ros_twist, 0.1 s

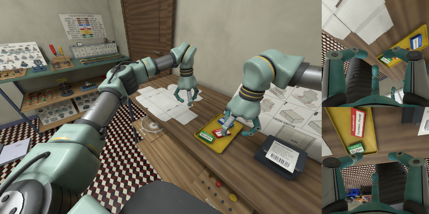R 510 -49 139, 0 0 -100, -87 -50 0, 66, tips 0 -41 143, 36 20 143, -36 20 143. L 615 163 132, 0 -17 -99, 87 -49 9, 39, tips 0 27 133, 24 -14 132, -24 -14 132. Base. Head 29 36. Camera 102 38 481, 70 39 -59, 48 -87 -1

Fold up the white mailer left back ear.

right_twist: {linear: {x: -0.002, y: 0.004, z: 0.001}, angular: {x: 0.00, y: 0.00, z: 0.00}}
right_gripper: {position: 0.066}
right_thumb: {thumb_x: 0.000, thumb_y: 0.000, thumb_z: 0.000}
right_index: {index_x: 0.000, index_y: 0.000, index_z: 0.000}
right_middle: {middle_x: 0.000, middle_y: 0.000, middle_z: 0.000}
left_twist: {linear: {x: -0.002, y: 0.004, z: 0.001}, angular: {x: 0.00, y: 0.00, z: 0.00}}
left_gripper: {position: 0.040}
left_thumb: {thumb_x: 0.000, thumb_y: 0.000, thumb_z: 0.000}
left_index: {index_x: 0.000, index_y: 0.000, index_z: 0.000}
left_middle: {middle_x: 0.000, middle_y: 0.000, middle_z: 0.000}
cmd_vel: {linear: {x: 0.041, y: 0.142}, angular: {z: -0.09}}
head: {pan: 0.00, tilt: 0.00}
